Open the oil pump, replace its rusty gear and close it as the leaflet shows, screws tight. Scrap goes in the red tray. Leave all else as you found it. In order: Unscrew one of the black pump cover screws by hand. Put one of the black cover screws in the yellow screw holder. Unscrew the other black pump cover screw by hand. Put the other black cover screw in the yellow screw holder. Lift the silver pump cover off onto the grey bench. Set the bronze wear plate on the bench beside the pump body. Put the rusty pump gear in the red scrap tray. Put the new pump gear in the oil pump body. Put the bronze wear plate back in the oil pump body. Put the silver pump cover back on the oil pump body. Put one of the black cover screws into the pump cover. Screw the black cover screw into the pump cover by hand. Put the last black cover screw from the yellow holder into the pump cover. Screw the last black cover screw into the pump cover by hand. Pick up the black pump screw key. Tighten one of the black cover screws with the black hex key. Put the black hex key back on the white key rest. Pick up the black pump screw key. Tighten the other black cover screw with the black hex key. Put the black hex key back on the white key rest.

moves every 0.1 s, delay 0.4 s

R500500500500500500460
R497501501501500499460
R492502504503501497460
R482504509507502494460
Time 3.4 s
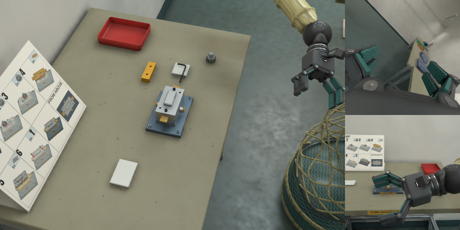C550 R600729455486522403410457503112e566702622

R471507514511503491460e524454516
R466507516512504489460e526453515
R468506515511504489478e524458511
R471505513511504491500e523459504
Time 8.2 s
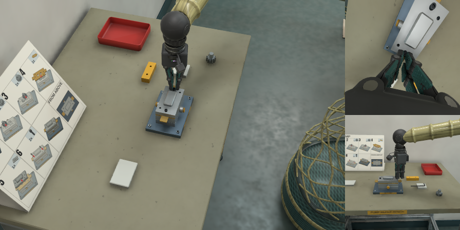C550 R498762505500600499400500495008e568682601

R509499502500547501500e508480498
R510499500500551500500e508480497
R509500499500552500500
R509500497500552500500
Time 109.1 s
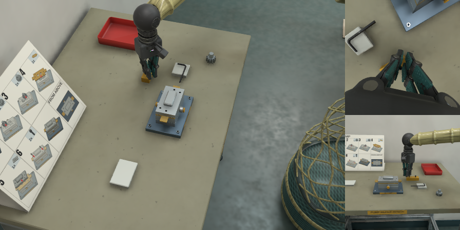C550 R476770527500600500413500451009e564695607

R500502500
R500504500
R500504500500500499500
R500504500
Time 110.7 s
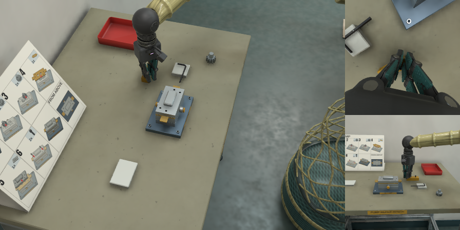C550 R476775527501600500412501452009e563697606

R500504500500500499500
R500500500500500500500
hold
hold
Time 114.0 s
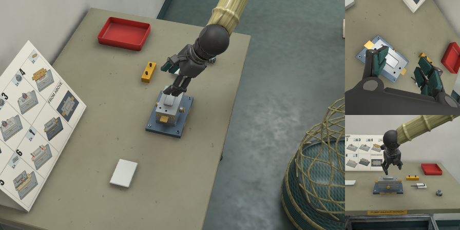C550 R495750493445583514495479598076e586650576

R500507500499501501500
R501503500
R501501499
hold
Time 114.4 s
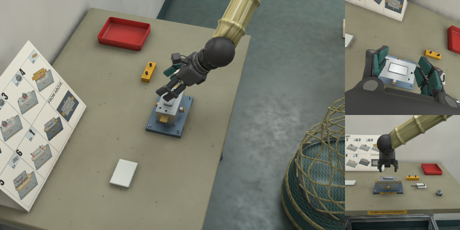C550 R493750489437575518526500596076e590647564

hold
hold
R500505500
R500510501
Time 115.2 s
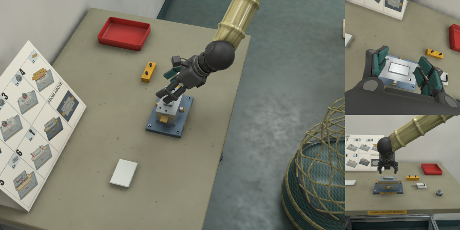C550 R493753488436575517527500596076e589648563

R501504499e500501496
Re499502499
R500501500
R500500500500500501460
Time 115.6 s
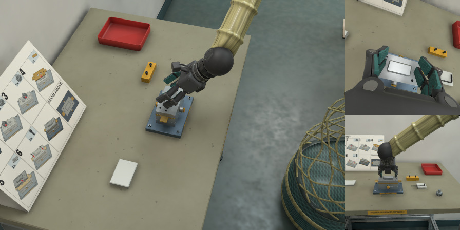C550 R493758489436575518527500596076e588650561

R500500500500500501460
R500500500500500500460
R500500500500500499490
R500500500500500500490
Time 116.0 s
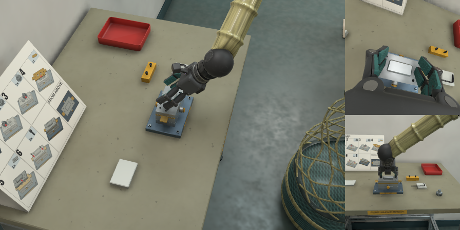C550 R493759489436575518527500596076e588650560

R500500500500500500490
hold
hold
hold
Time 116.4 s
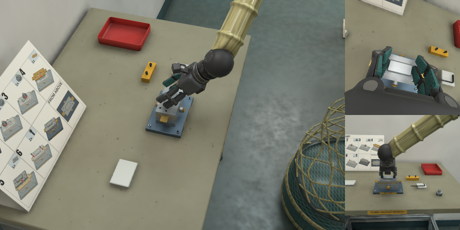C550 R493759489436575518527500596062e588650560

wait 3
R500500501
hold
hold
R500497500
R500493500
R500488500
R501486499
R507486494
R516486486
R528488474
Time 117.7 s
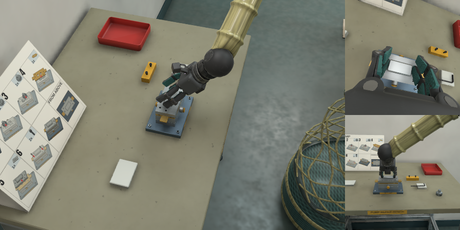C550 R493758489436575518527500596062e588650561

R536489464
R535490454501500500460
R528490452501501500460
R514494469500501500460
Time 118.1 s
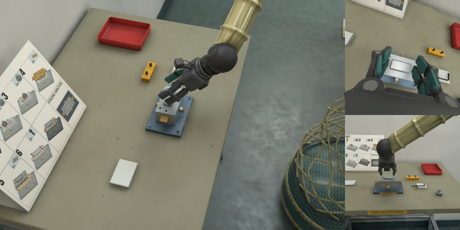C550 R496752486436575517526500596063e591647561

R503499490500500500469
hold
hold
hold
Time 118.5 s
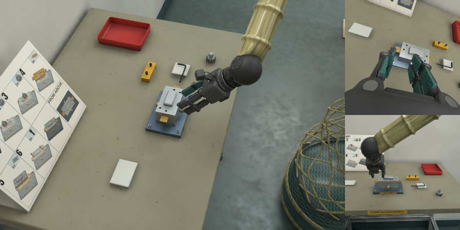C550 R510748468436575518527500596031e597644548

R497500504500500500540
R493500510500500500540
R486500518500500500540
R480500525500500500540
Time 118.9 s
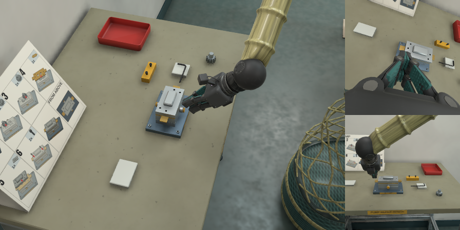C550 R511747466436575518527500596000e597645547

R474499534500500500540
R471500539
R473502536
R479505527
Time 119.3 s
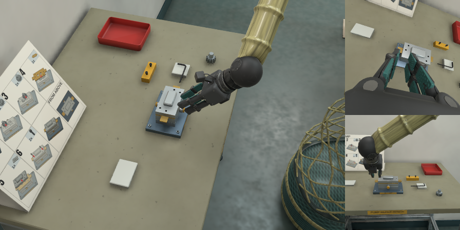C550 R508747470436575518527499596036e596645550

R489507515
R497507505500500500500
R500505500
R500503499
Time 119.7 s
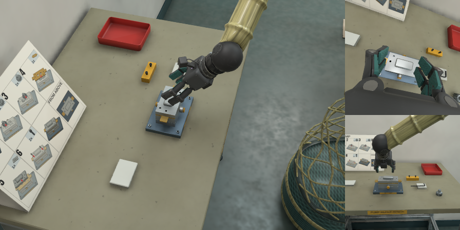C550 R496748485436575518527500596076e592646561

R500502500
hold
hold
hold
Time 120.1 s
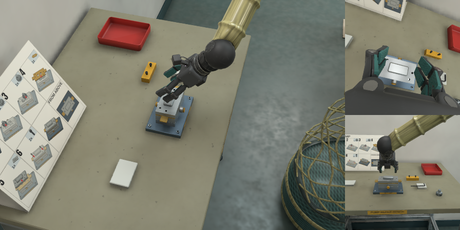C550 R493751489436575518527500596076e590648563

R500505499
R501510499
R501513500499499500500
R500514500
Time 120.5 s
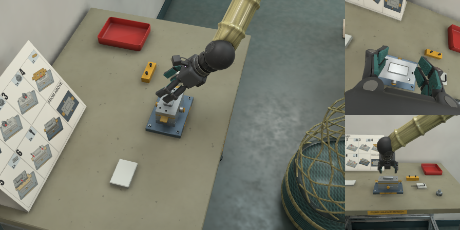C550 R493751489436575518527500596076e590648563

R500511501500500500500
R500508500
R500504499
R501502500
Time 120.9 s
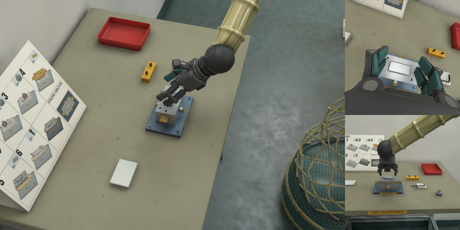C550 R493756489436575517526500597076e588649562

hold
hold
R500500499500500500460
R500500499500500500460
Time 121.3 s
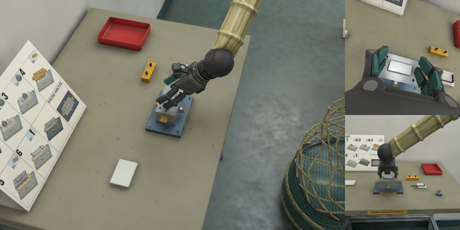C550 R493759489436575518527500596076e587651561

R500500500500500500460
R500500500500500500460
R500500500500500500490
R500500500500500500490
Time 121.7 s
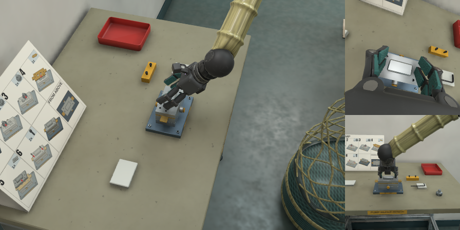C550 R493759489436575517527500596070e587651561

R500500500500500500490
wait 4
R500496500
R500492500
R500488500
R500487500
R500488500
R501490500
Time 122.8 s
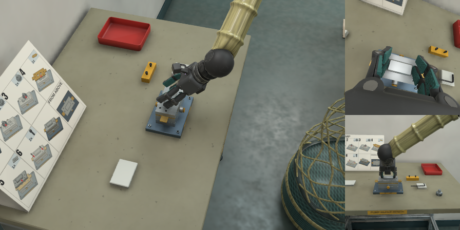C550 R493759489436575518527500596062e587651562

R501493500
R501496500
R500498499
hold
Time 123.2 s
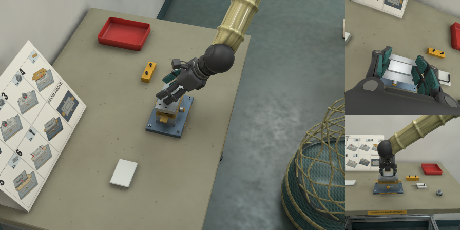C550 R493754489436575518527500596062e588649563

hold
R501499500
hold
hold
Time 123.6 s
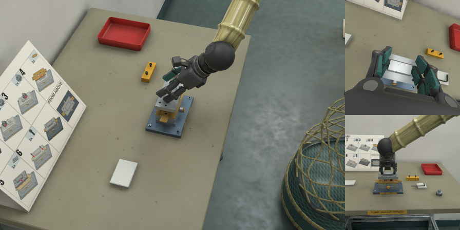C550 R493753489436575518527500596062e589648563

R501498500
R502497499
R508495493e506495494
R517494485
R528492474
R535491464
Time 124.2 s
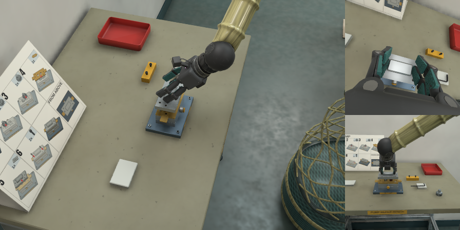C550 R493752489436575518527500596062e589648563

R535490455
R528490448
R511495445
R492505446
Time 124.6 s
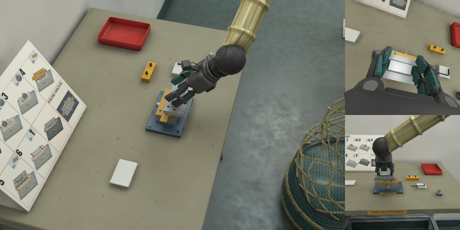C550 R502750480436575517527500596062e592646559

R475521456
R465534470500499501500
R463540482e470548482
R466541489e470548490
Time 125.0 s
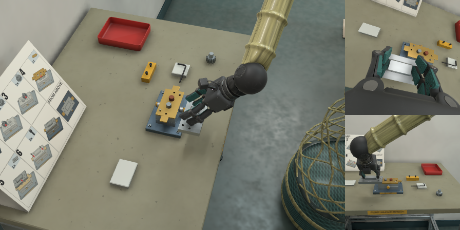C550 R511747458437575518527500596062e596646544

R477537494e477538495
R489529498e481529502
R497517500500500501500e486520505
R499510502
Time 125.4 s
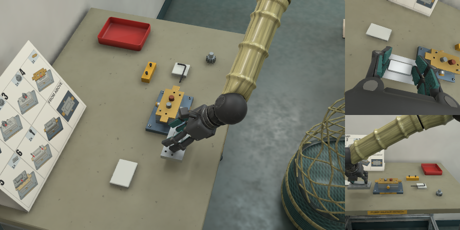C550 R496762446437575518527499596062e586665531

R500505501
R500502500500500500514
hold
hold
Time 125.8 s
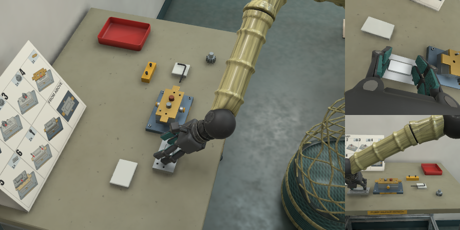C550 R492774444436575518527499596062e578679530

hold
hold
hold
R500495500
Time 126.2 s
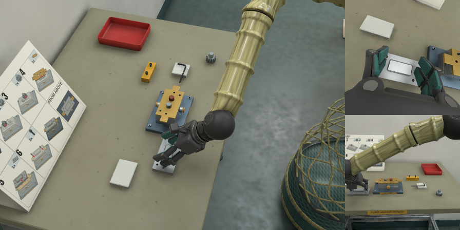C550 R491775444436575518527500596076e577680530

R501488501501499499504
R501480507503494496500
R501476515506488492500
R501477524510482486500
R502481529512476482500
R502488531512473481500
